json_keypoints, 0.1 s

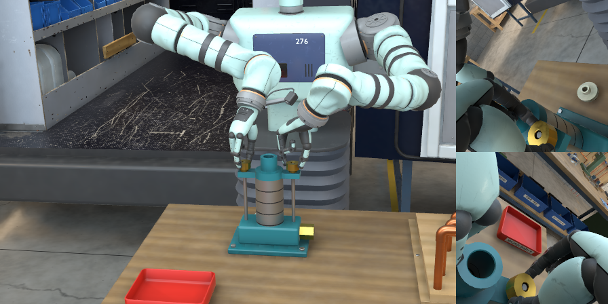R 504 -54 191, 0 0 -100, 91 -41 0, 13, tips 13 22 105, 13 57 105, 5 38 53. L 505 52 192, 0 0 -100, 41 91 0, 12, tips 13 -23 104, 12 -58 105, 5 -38 53. Base. Camera 1831 192 673, -93 -19 -32, -19 98 -4
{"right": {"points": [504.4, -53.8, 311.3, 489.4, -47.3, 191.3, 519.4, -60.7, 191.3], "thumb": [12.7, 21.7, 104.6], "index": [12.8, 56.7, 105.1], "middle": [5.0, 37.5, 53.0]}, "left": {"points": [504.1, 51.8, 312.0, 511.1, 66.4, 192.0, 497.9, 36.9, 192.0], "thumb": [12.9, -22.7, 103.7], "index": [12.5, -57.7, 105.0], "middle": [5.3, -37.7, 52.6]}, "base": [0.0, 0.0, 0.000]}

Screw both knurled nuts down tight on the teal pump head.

{"right": {"points": [504.4, -52.8, 310.8, 487.7, -52.5, 190.8, 521.2, -53.5, 190.8], "thumb": [12.3, 21.3, 104.4], "index": [12.9, 57.6, 105.1], "middle": [5.0, 37.6, 53.0]}, "left": {"points": [504.9, 50.8, 312.5, 505.2, 68.7, 192.6, 504.3, 34.8, 192.4], "thumb": [13.9, -20.7, 103.7], "index": [12.4, -58.0, 105.0], "middle": [5.3, -37.7, 52.5]}, "base": [0.2, 0.0, 0.000]}
